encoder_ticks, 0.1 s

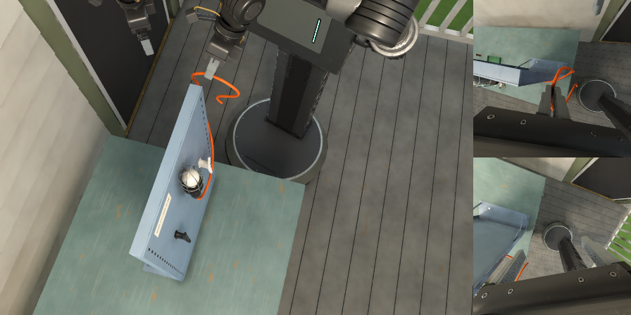R joints 157 35 -131 119 -73 49 -157, 399 -299 1355, -5 -2 -100, -68 -74 5, 110. L joints 142 0 -92 101 -71 25 122, 433 -67 1399, 38 -17 -91, -91 -23 -33, 6. Torso joints 875. Camera 861 269 2233, -31 -19 -93, -53 85 0
3829,2449,562,3399,1220,2606,261,110,3661,2042,1001,3203,1245,2337,3439,6,875

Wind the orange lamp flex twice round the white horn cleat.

3829,2450,563,3402,1221,2605,264,110,3749,2051,976,3132,1266,2407,3370,0,876
